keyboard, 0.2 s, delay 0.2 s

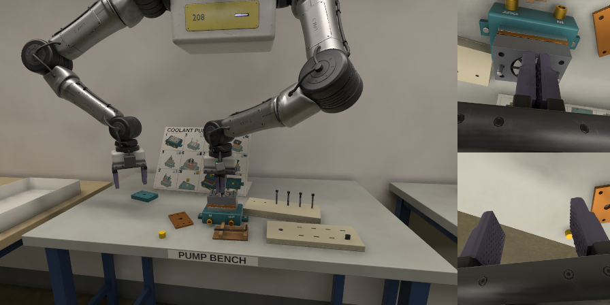R -321 250 745, 0 100 0, 89 0 46, 72. L -26 259 709, 1 100 4, -99 0 16, 3. Base. Camera 1240, 0 21 98, 100 1 0

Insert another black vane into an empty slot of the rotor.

L> a1 f2 s1 x3
